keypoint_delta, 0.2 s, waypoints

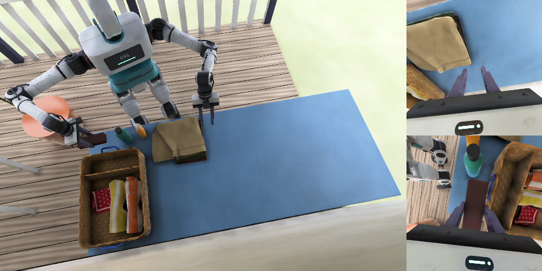R -641 1125 428, 17 98 5, 26 1 -97, 56. L -9 1081 507, 5 91 -42, 99 0 11, 42. Base. Camera 1296, -3 93 37, 100 3 0

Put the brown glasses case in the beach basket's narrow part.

R506495467504500492497499501 L500499500500500500500500500 B500500500
